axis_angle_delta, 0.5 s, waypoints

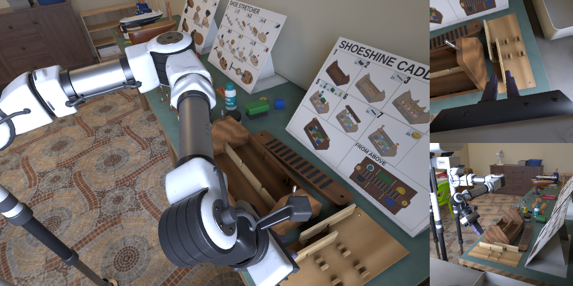R 548 -438 101, 58 -13 -81, -22 -98 -1, 18. Base. Camera 369 -539 514, 41 63 -66, 79 -61 -9

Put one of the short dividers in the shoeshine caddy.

position: 3.5 -0.7 -6.7
base: 0.0 0.0 0.0
